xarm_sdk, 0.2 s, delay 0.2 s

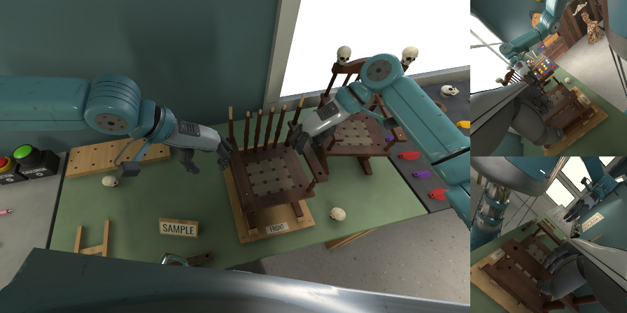R 461 -140 992, 0 3 -100, -34 94 3, 21, tips 15 29 124, 24 64 125, 6 65 125. L 345 95 1043, -3 -7 -100, -37 93 -6, 42, tips 15 -19 124, 24 -75 125, 6 -75 126. Base. Camera 106 8 1459, 55 6 -84, 11 -99 0
right.set_servo_cartesian([461.4, -139.8, 991.9, 178.4, 0.6, -159.9])
right.set_gripper_position(186)
right.move_thumb(15.1, 28.5, 124.2)
right.move_index(23.8, 64.4, 124.9)
right.move_middle(5.9, 64.6, 124.8)
left.set_servo_cartesian([344.7, 95.2, 1042.7, -176.5, -2.9, -158.6])
left.set_gripper_position(369)
left.move_thumb(15.0, -18.7, 124.3)
left.move_index(24.0, -75.2, 125.3)
left.move_middle(6.5, -75.3, 125.5)
base.move(0.0, 0.0, 0.0)

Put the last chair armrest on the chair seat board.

right.set_servo_cartesian([461.3, -139.8, 982.4, 178.5, 0.7, -159.9])
right.set_gripper_position(58)
right.move_thumb(16.2, 43.9, 119.7)
right.move_index(22.8, 56.9, 122.6)
right.move_middle(5.6, 57.2, 122.0)
left.set_gripper_position(367)
left.move_thumb(14.7, -18.4, 124.3)
left.move_index(24.0, -75.3, 125.3)
left.move_middle(6.4, -75.8, 125.5)
base.move(-0.1, 0.2, 0.0)
